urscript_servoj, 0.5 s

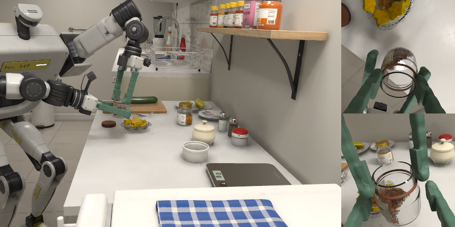R joints 129 30 -95 104 -15 -6 -92, 689 90 875, 34 88 -34, 93 -36 0, 90. L joints 163 13 -113 71 -71 45 54, 690 90 923, -5 -27 -96, 99 -16 -1, 53. Torso joints 192. Camera 1510 -702 1188, -58 77 -27, 79 61 4
servoj([2.2452, 0.5235, -1.6500, 1.8139, -0.2554, -0.1027, -1.6049]) # right
rq_move(70) # right
servoj([2.8410, 0.2232, -1.9685, 1.2441, -1.2472, 0.7798, 0.9346]) # left
rq_move(146) # left
set_torso([0.192])

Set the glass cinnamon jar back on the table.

servoj([2.2357, 0.6778, -1.6415, 1.9411, -0.2624, -0.0816, -1.6283]) # right
servoj([2.8314, 0.2619, -1.9640, 1.2502, -1.2565, 0.7317, 0.9905]) # left
rq_move(164) # left
